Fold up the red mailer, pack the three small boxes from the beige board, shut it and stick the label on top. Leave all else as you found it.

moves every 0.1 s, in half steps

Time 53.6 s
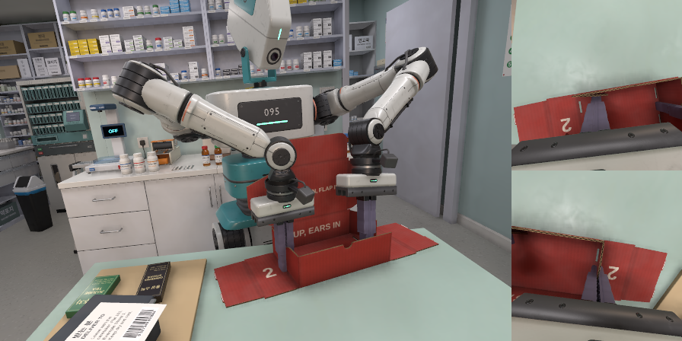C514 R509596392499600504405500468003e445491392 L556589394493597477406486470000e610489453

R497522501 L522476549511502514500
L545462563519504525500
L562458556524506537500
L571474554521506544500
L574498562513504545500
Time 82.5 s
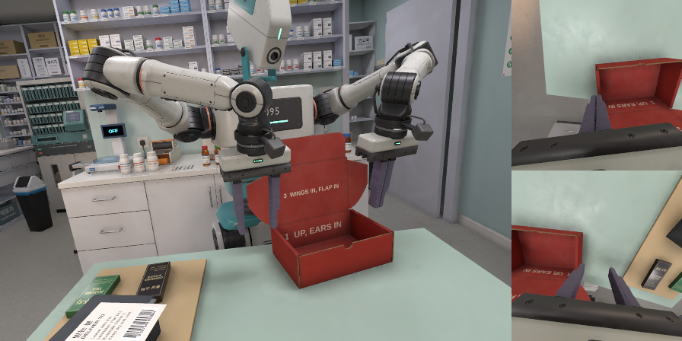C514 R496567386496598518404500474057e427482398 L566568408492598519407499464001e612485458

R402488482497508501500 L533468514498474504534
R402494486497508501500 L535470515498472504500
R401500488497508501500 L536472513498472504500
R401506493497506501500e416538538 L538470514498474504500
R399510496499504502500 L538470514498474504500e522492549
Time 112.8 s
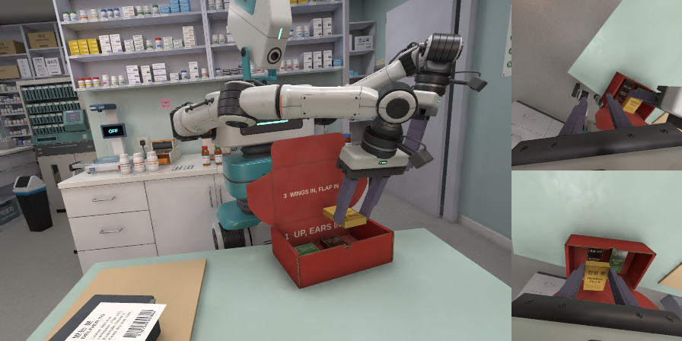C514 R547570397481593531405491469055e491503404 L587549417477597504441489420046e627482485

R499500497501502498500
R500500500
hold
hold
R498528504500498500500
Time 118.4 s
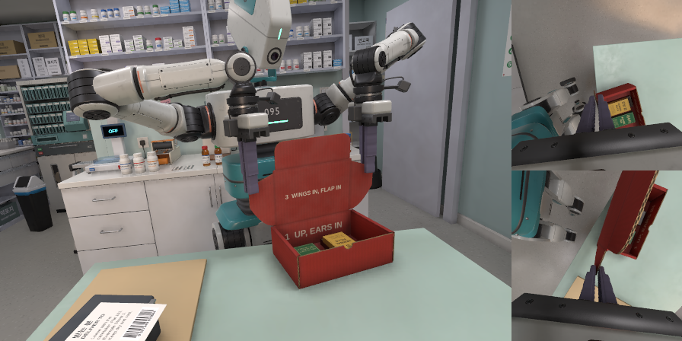C514 R493552404500600499546499411004e419492396 L568552427500600499513499401003e617468483

R500500500500500500497
L501500498500500500497
R500500500500500500497
L500500500
hold
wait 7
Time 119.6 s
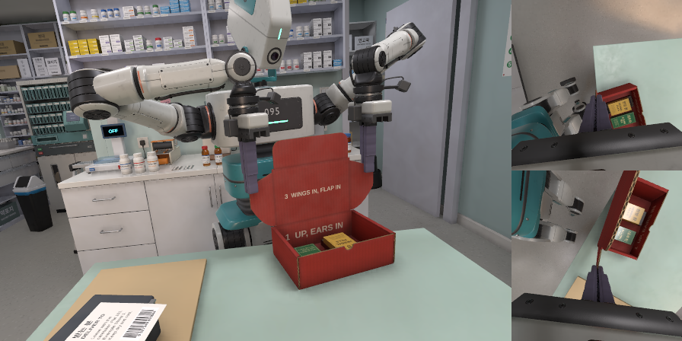C514 R493552404500600499546499411002e419492396 L568552427500600499513499401002e617468483

R506500492500478500500 L501500489500522500500
R513500484500454500500 L499500479500546500500
R517500479502444501500 L498500477500554500500
R519500480502444501500 L496500478500554500500
R521500484502446501500 L492500476502554501500
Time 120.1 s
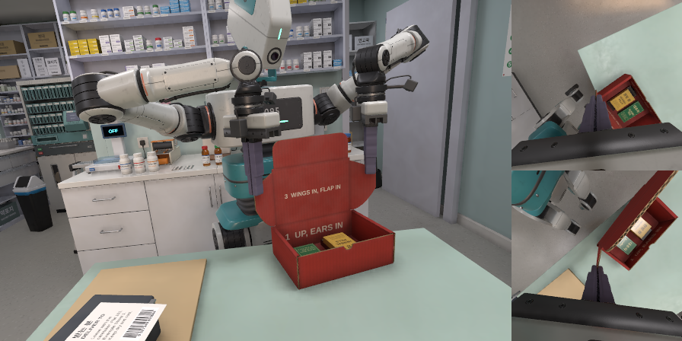C514 R496552400500600500575500434002e422494394 L568552423500600500476500403002e617471478

R523502485502444501500 L492502476502554501500
R525502486503444499500e524504492 L488502476501554503500
R526502488503446499500 L487504478501552503500
R527504491503446499500 L484504479503552504500e489508472
R527506491504446500500 L484506479503554504500
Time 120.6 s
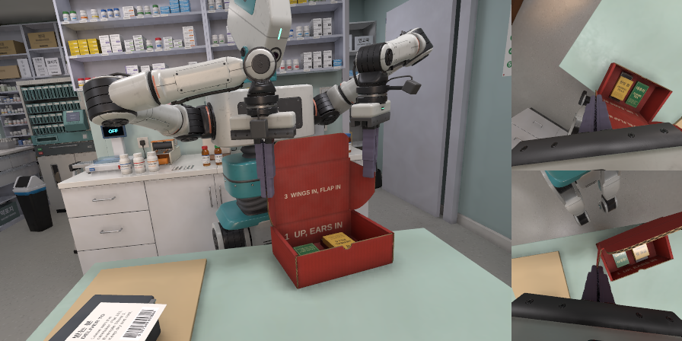C514 R503553396499600503598502481002e429496392 L565552417499600503432502427002e615474470

R529506492505446498500 L481508479504554504500
R528508494505446498500 L481508479504552506500
R529510496505446498500 L479510483504552506500
R526512497507448499500 L479514483504550506500
R523520489513460500500 L488522479509536509500
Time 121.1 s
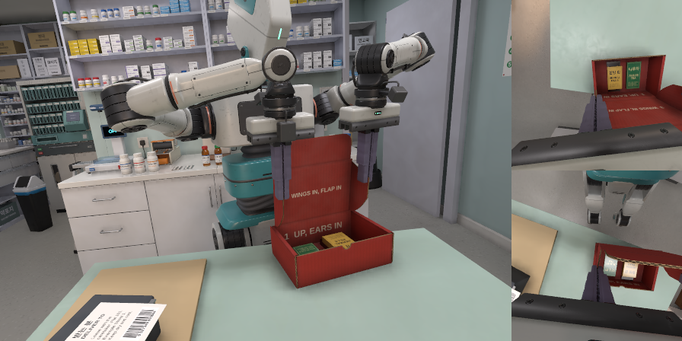C514 R511554395497599510595500531002e439500390 L560554412497599510405500469002e612479461

R519530480519474503500 L496534471517520511500
R516542472524488505500 L505544469524508510500
R511548470529496510500e541520498 L508552470528502512500
R509552473529500513500e551514501 L508556475529500510500
R508554475529500513500e559526503 L507558477529498510500
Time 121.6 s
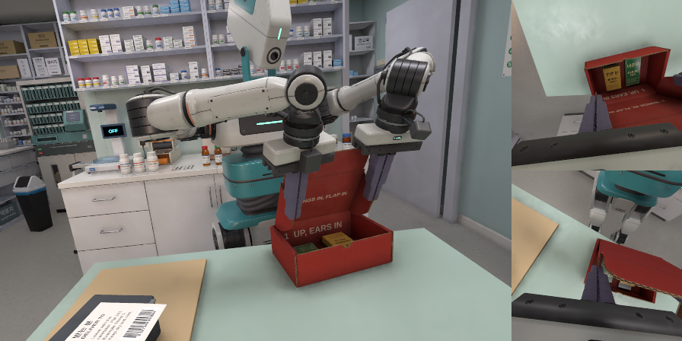C514 R514562389490594532591495542002e451506389 L561561404489594531403496478003e604491447

R507556481531500513500e572532507 L507562481533498510500
R505554485529500514500e580530514 L504560487533498510526
R504534491518500509500 L504540496519496503500
L504516500504494497500
R499500502 L503502504498492495500
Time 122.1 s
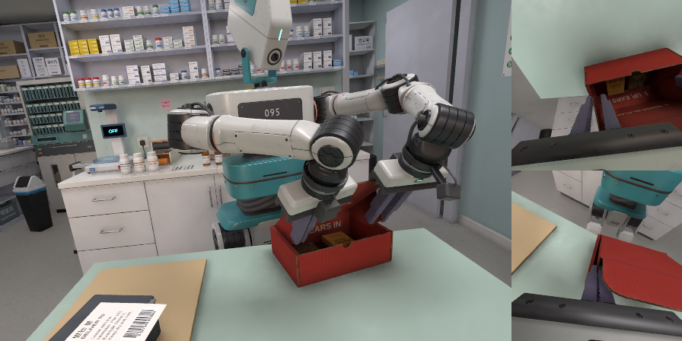C514 R516573384483582554591493540002e466513391 L562573401481582554403495474029e593505437

L504498500499490493500
L505500498501492494500
L507496495498494495500
L514484471486494493500
L526472453474498494500
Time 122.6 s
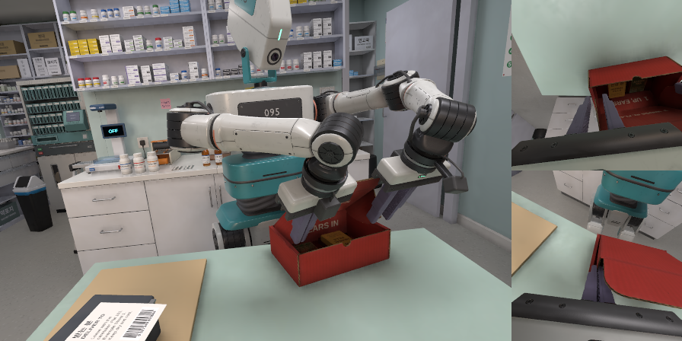C514 R516573385482583554592494540002e466513391 L564572400482584551405499468029e594503438

L552470472476498508500
L572474505482498527492
L563470514475494541500e605492580
L536458509467488548500
L516448504461482550500
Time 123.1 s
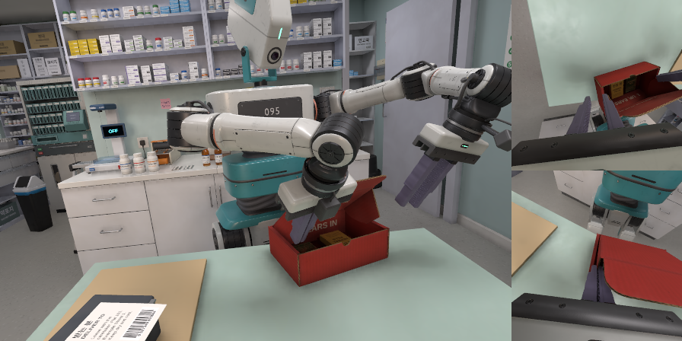C514 R516573385482583553591494540002e466512391 L578562397458587525412467467026e615499454

L506448501461480552492
L502448496461482552492
L495448493461482552492
L482442487466486555495
L471438478475494559496
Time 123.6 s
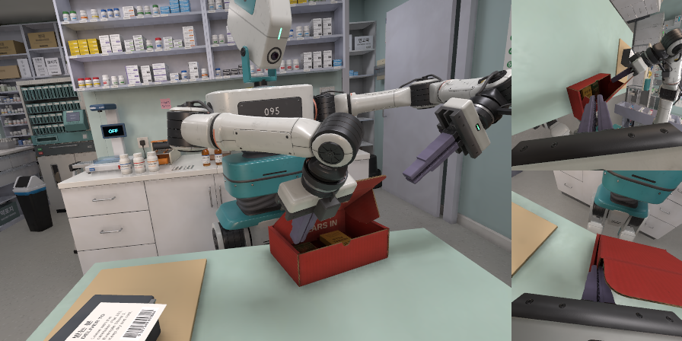C514 R516573385482583553591494540002e466512391 L577547395420558487446420476005e632509479

L448440465482502563497
L428448457487508561500e480544454
L413468459492506538500
L407490467497502514500
L402502473
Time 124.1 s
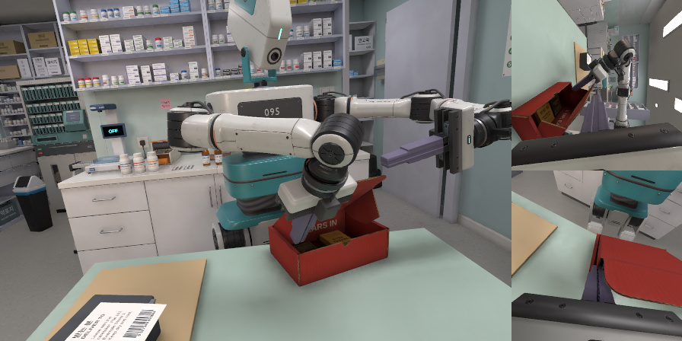C514 R516573385482582554591494540002e466512391 L561536386403520485482403487000e628518470

L410508475
R500502500 L445506484
L482502495
hold
hold
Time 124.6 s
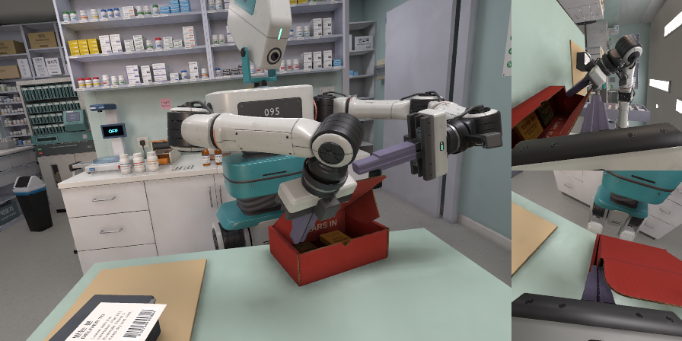C514 R516573385482583554591494540002e466512391 L545537382403520485482403487000e625519466

hold
L499512502503498499500
L498522504504496500500
L498524504506494501500
R500502500500500500526 L498522504506496501500
